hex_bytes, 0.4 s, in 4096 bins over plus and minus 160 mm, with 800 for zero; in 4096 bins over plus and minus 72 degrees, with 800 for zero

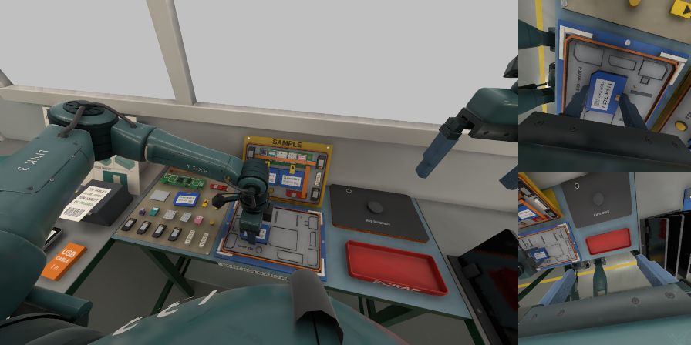R 324 206 214, 0 100 0, 98 0 -21, 110. L -12 485 278, 0 100 0, 21 0 98, 55. Base. Head 12 43. Camera 1264, 0 69 73, 100 0 0

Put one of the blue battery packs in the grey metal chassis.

8008008008008008000008038017A98038088005C5800800800800800
